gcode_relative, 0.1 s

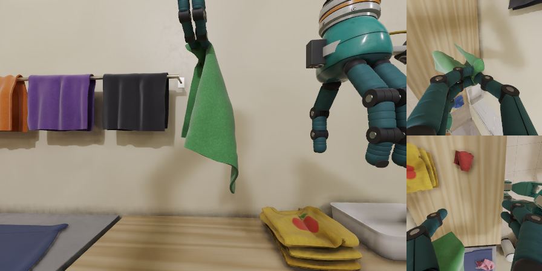R 435 -150 1096, 0 1 -100, -100 1 0, 100, tips 0 -59 145, 12 58 147, -12 58 147. L 533 47 1293, 52 -6 -85, 85 -10 52, 0, tips 0 8 144, 12 -8 145, -12 -8 145. Base. Head 6 0. Camera 198 7 1110, 100 10 0, 10 -100 0

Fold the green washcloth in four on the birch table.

T1 G91 G1 X0.0 Y0.0 Z0.0 A0.0 B0.0 C0.0 S100.4
M100 (base) 0.4 -0.7 -0.1
